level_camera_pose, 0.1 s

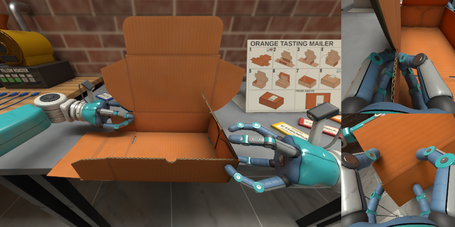R 125 184 154, -90 13 41, 28 90 33, 76, tips 0 -43 123, 43 0 123, 0 46 123, -40 0 122. L -126 203 292, 99 16 1, 13 -70 -70, 0, tips 0 5 122, 8 0 123, 0 -8 122, -6 0 122. Base. Head 0 33. Camera 1044, 0 54 84, 100 0 0
R531546289410513541528590533076t500500500i500500500m500500500r500500500 L468551323599516501513430430000t500500500i500500500m500500500r500500500 B500500500 E500500

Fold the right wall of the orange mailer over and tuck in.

R530545289413527542542584534075m500498500r502500501 L469551323599516501513430430000t499472476i463504465m499523484r536503461 E499500
